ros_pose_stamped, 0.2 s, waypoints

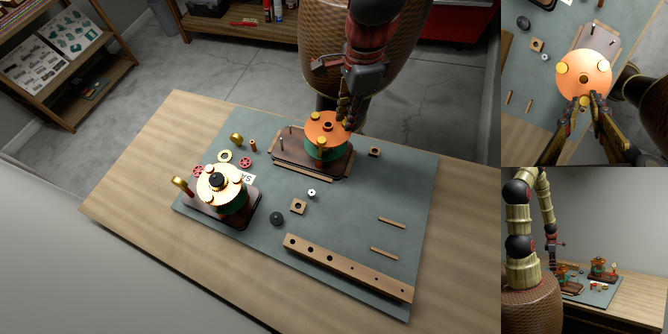R 377 235 181, 0 0 -100, -64 -77 0, 22. Base. Camera 753 421 668, -22 -47 -85, -72 67 -19
pose: {position: {x: 0.3773, y: 0.2348, z: 0.1813}, orientation: {x: -0.941, y: 0.339, z: 0.000, w: 0.000}}
gripper: {position: 0.0220}
base: {forward: 0.0000, left: 0.0000, turn_left: 0.000}

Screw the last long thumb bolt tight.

pose: {position: {x: 0.3765, y: 0.2338, z: 0.1816}, orientation: {x: -0.833, y: 0.553, z: 0.000, w: 0.000}}
gripper: {position: 0.0150}
base: {forward: 0.0000, left: -0.0001, turn_left: 0.000}
